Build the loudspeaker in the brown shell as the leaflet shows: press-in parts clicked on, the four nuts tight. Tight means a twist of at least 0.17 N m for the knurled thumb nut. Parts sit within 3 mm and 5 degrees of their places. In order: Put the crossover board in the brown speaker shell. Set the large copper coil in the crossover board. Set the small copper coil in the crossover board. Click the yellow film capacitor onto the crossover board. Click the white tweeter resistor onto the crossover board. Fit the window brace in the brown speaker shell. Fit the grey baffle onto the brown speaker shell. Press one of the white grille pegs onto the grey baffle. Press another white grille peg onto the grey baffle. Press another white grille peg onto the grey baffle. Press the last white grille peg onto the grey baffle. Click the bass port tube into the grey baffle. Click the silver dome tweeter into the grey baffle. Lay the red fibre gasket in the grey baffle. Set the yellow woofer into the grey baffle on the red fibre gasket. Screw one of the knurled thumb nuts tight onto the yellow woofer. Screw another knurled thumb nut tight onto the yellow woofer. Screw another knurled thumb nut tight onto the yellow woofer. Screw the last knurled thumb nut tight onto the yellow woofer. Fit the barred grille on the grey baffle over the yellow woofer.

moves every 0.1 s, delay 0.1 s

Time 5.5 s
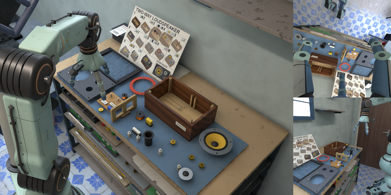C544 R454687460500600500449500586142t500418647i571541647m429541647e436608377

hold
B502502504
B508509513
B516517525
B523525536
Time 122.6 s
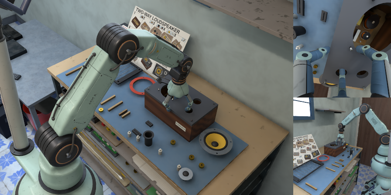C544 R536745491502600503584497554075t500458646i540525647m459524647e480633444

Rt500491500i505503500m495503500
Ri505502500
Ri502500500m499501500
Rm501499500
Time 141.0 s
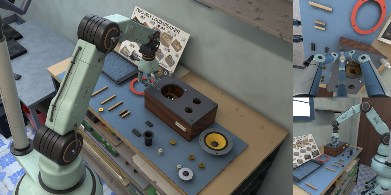C544 R504736517501600499588500547009t500489646i511507646m488507646e465630453

hold
hold
hold
R499501499501500500500
R499503499
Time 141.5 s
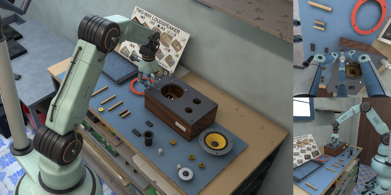C544 R504737517501600500588500547009t500489646i511507646m488507646e465630454

R499505499
R499506500
R500507500
R500507500
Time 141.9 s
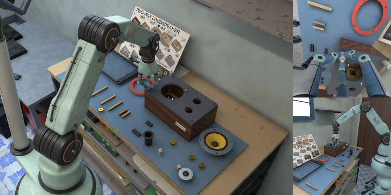C544 R504739517501600500588499547009t500489646i511507646m488507646e465631454

R500509500
R500511500m527486480
R500512500500500501500
R500514500m526485481
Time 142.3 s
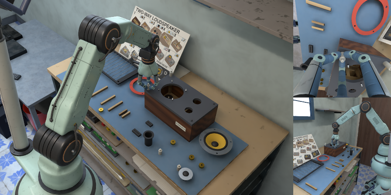C544 R504740517501600501588499547009t500489645i511507646m489507645e466631454

R500514500
R499516500
hold
hold
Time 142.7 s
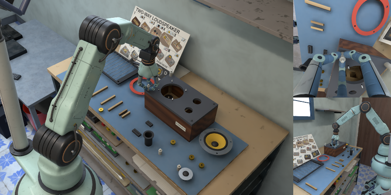C544 R504741517501600502588498547008t500489645i511507645m489507645e466632455

R500511500
R500507500
R500504500
R499501500
R499500500
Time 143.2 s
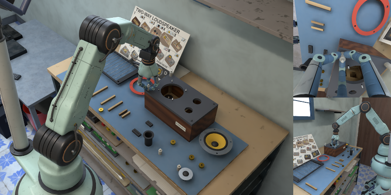C544 R504741517500600501588499547009t500489645i511507645m489507645e466632455

R500500500
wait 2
R499501500
R499503500t500516491i479488486m520488486
Rt500505497i493496496m508496496
Rt500499500i501500500m499500500
Rt500497500i503501500m498501500
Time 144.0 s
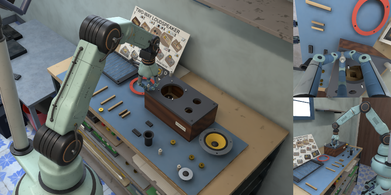C544 R504741517500600501588499547010t500489645i511507646m488507645e466631454

Rt500495500i504502500m496502500
hold
Rt500498500m498501500
Rt500498500
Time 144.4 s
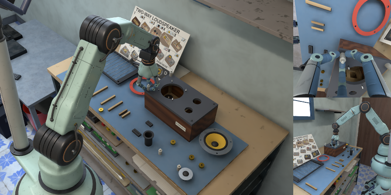C544 R504742517500600501588500547018t500484645i515509646m485509645e466632455

R500498500t500497501i501501501m499500501
R500486500i502501501
R501474499t500496501i503502501m497502501
R502470493i503501500
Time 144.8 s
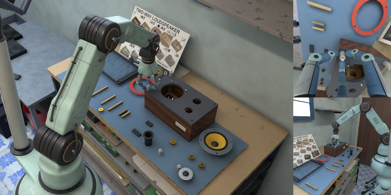C544 R504738517500600501588499547023t500481646i517510646m483510646e466631454

R503474485
R505491472t500499500
R507509459
R509519453
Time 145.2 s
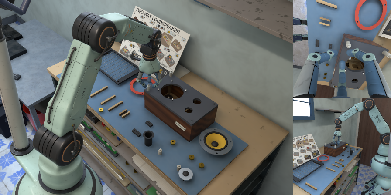C544 R505731508500600501588499547028t500478646i519511646m481511647e463625447

R509521452
R509521452
R509521451
R508521452
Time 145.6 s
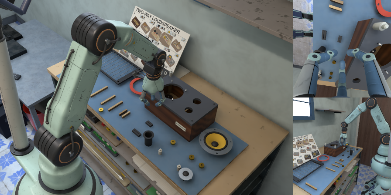C544 R509740487500600501588499547029t500478646i519511646m481511647e465621439

R508521451
R509520452
R509520452
R509521451
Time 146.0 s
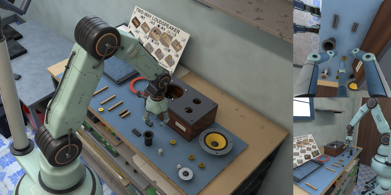C544 R513749466500600501588499547029t500478646i519511646m481511647e468620433

R508521453
R506523463498500500500
R504524475
R502518488
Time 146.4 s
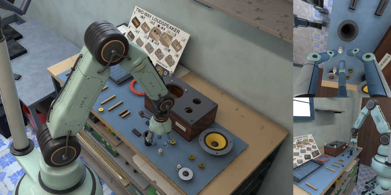C544 R516759448500600500588500547029t500478646i519511646m481511647e474622429

R501509496
R500503500
hold
R499501501
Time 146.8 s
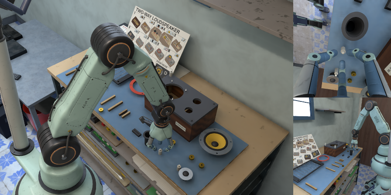C544 R517762446500600500588500547029t500478646i519511646m481511647e478625429

hold
R500500500
hold
R500501500
R501507501
R501514501500500499500
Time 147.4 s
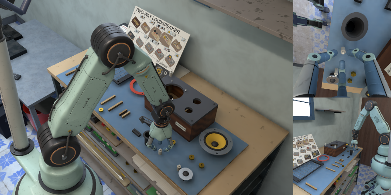C544 R516763446500600500588500547029t500478646i519511646m481511647e478625430

R501517501
R500516500
R500511500
R500506500
